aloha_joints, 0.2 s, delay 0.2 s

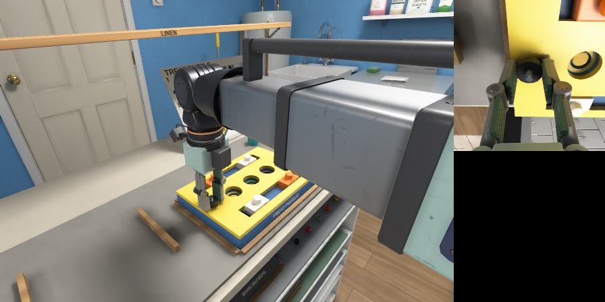R joints 10 90 87 87 0 -90 167, 674 -110 68, 0 0 -100, 5 -100 0, 28. Torso joints 668. Camera 355 143 387, 64 -61 -46, -71 -71 -4
[0.176, 1.567, 0.087, 0.087, 0.003, -1.568, 2.913, 0.29, 0.668]

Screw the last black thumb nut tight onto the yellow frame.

[0.176, 1.567, 0.087, 0.087, 0.003, -1.568, 2.923, 0.40, 0.668]
